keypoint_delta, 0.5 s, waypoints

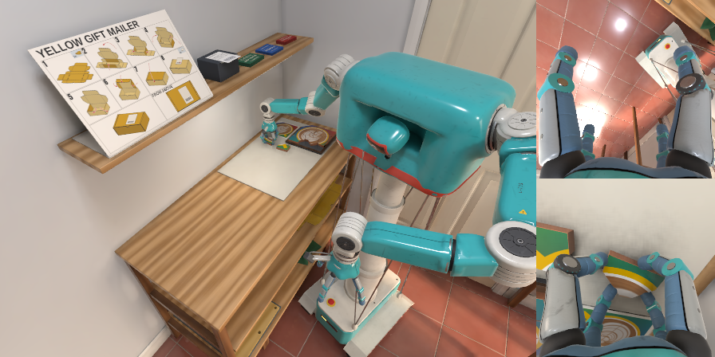R -35 954 1403, 0 100 1, -46 0 89, 58, tips 0 -35 123, 28 0 123, 0 37 123, -23 0 123. L 158 755 421, 0 100 0, -64 0 77, 126, tips 0 73 123, 73 0 123, 0 -73 123, -73 0 123. Base. Camera 1797, -3 66 75, 100 5 0

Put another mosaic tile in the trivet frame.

R504479499493501513506501487t500514496i476500489m500476493r521500490 L500500500 B500500500
